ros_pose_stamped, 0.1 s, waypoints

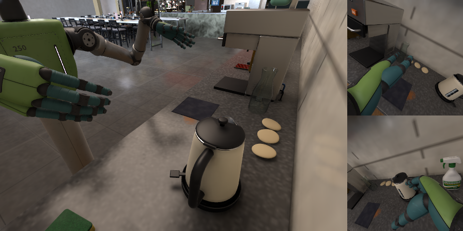R 591 -121 346, -1 85 -52, 100 -2 -6, 96, tips 15 -12 123, 21 106 124, 4 106 125, -13 107 122, -28 104 102. L 454 413 322, 53 -61 -59, -72 -69 7, 47, tips 68 -88 87, 35 -146 93, 6 -154 102, -23 -148 93, -50 -124 82. Camera 888 -272 470, -44 70 -56, 85 53 -1
right_pose: {position: {x: 0.5907, y: -0.1209, z: 0.3455}, orientation: {x: -0.633, y: -0.601, z: -0.331, w: 0.359}}
right_gripper: {position: 0.0960}
right_thumb: {thumb_x: 0.0149, thumb_y: -0.0120, thumb_z: 0.1231}
right_index: {index_x: 0.0211, index_y: 0.1056, index_z: 0.1242}
right_middle: {middle_x: 0.0039, middle_y: 0.1063, middle_z: 0.1253}
right_ring: {ring_x: -0.0126, ring_y: 0.1067, ring_z: 0.1216}
right_little: {little_x: -0.0281, little_y: 0.1044, little_z: 0.1022}
left_pose: {position: {x: 0.4535, y: 0.4128, z: 0.3224}, orientation: {x: 0.825, y: -0.336, z: 0.405, w: 0.205}}
left_gripper: {position: 0.0473}
left_thumb: {thumb_x: 0.0684, thumb_y: -0.0877, thumb_z: 0.0866}
left_index: {index_x: 0.0345, index_y: -0.1462, index_z: 0.0930}
left_middle: {middle_x: 0.0058, middle_y: -0.1539, middle_z: 0.1017}
left_ring: {ring_x: -0.0232, ring_y: -0.1479, ring_z: 0.0935}
left_little: {little_x: -0.0495, little_y: -0.1241, little_z: 0.0815}

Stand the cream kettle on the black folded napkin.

right_pose: {position: {x: 0.5801, y: -0.1511, z: 0.3555}, orientation: {x: -0.632, y: -0.601, z: -0.331, w: 0.359}}
left_pose: {position: {x: 0.4821, y: 0.3482, z: 0.3024}, orientation: {x: 0.804, y: -0.345, z: 0.427, w: 0.227}}
left_gripper: {position: 0.0480}
left_thumb: {thumb_x: 0.0687, thumb_y: -0.0875, thumb_z: 0.0867}
left_index: {index_x: 0.0345, index_y: -0.1463, index_z: 0.0934}
left_middle: {middle_x: 0.0059, middle_y: -0.1567, middle_z: 0.0971}
left_ring: {ring_x: -0.0229, ring_y: -0.1476, ring_z: 0.0938}
left_little: {little_x: -0.0497, little_y: -0.1243, little_z: 0.0815}
